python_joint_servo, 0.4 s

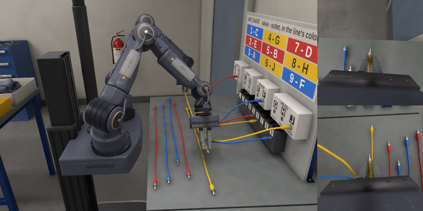R joints -59 60 -58 105 -1 46 102, 443 -184 78, 3 -49 -87, -100 -6 0, 14. L joints 31 29 14 105 -75 55 119, 433 466 77, 3 50 -87, 100 -5 0, 14. Torso joints 528. Base. Camera 255 -1045 639, 1 92 -40, 100 -2 -3
right.servo_j([-1.036, 1.052, -1.011, 1.835, -0.016, 0.802, 1.774])
right.gripper.move(0.014)
left.servo_j([0.541, 0.507, 0.251, 1.832, -1.302, 0.959, 2.068])
left.gripper.move(0.014)
torso.move(0.528)
base.move(0.000, 0.000, 0.000)

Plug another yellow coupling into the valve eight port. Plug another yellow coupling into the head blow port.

right.servo_j([-1.314, 0.842, -1.133, 2.078, -0.169, 0.744, 1.674])
right.gripper.move(0.000)
left.servo_j([0.597, 0.229, 0.285, 2.049, -1.276, 0.821, 1.804])
left.gripper.move(0.000)
